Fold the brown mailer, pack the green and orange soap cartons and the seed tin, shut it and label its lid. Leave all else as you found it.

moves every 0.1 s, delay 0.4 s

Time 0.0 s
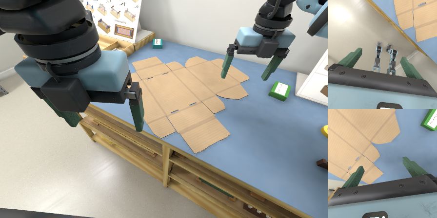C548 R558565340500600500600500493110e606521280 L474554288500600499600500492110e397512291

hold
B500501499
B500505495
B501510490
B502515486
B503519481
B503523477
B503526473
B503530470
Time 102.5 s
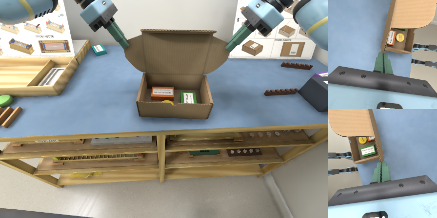C548 R547553358451587508515499599002e596544288 L470554362550587502505500400002e401524296

R488500489499537500500 L510500488499464500500e502476492
R487500490499536500500 L512500489500464500500e511476497
R486500492499536500500 L513500491500463500500e520475501
R485500494498538501500 L514500493499461500500e529475504
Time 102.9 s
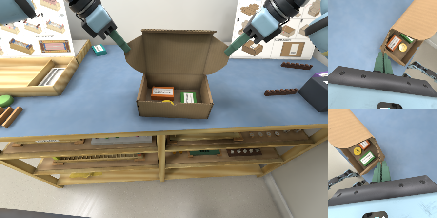C548 R545553353459586529557499582002e604549284 L472554357544587525548501412002e392520291

R484500496498538501500e479478512 L515500495499462499500e536477506
R485500499499536501500e481466510 L514500497500464499500
R488502498502530501500e486468506 L511501497503470499500
R494507490512517501500e503489498 L505507490513482499500e510496501
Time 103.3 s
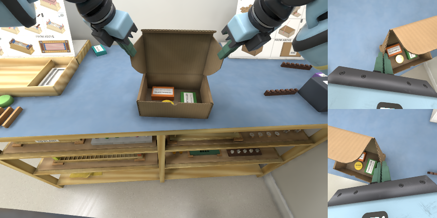C548 R538553348484586548594499533002e600548286 L478554352521587545590501457002e400507290

R499513482522507499500e519509492 L499513483523493499500e491507501
R501517479527502499500e522518490 L497517480527498498500e487514504
R501519481527501499500 L497519481528499498500
R501523483528501498500 L497523483529499498500
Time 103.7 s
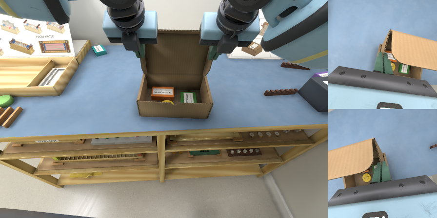C548 R532553347507584554599500486002e595537288 L483554350499585553600500502002e412501291

R502525484528501498500 L497525485529499498500
R501525487527501499500 L497525487527499498500e526525518
R501523490525502499500 L498523490525499498500e531527518
R502520493520501499500 L498519493520499498500e529524514
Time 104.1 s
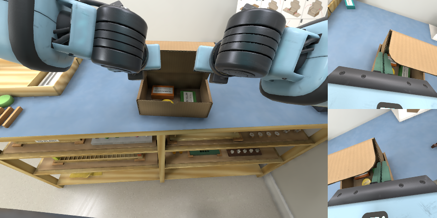C548 R532561339509556582599504486002e603546285 L483561341500556583600496503002e411506294

R502515496514501500500 L498515496514499499512
R502508498507501500500 L499508498508499499500
R501503499 L499503499
R500501499501500500500
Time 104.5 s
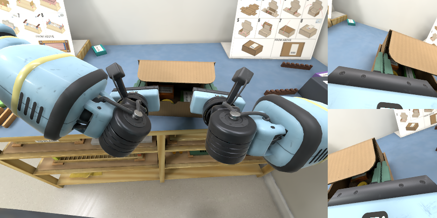C548 R531571333510520597599507488002e603557283 L483571336501520598600493500002e422516301

L499501498
R500500500 L500500492
L500499485499499501496
L498498481497497505500
